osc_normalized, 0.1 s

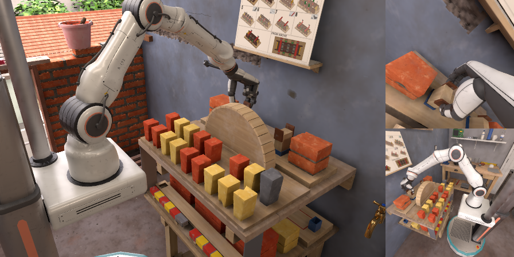R 786 101 146, 0 -12 -99, 100 1 0, 66, tips 21 23 177, 34 110 178, 9 110 178, -14 60 80, -31 59 72. Base. Camera -155 -823 709, 52 72 -46, 81 -58 -1

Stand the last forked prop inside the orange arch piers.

[0.002, 0.000, -0.026, 0.000, 0.000, 0.000, 0.25, 0.000, 0.000, 0.000, 0.000, 0.000, 0.000, 0.000, 0.000, 0.000, 0.000, 0.000, 0.000, 0.000, 0.000, 0.000, 0.000, 0.000, 0.000]
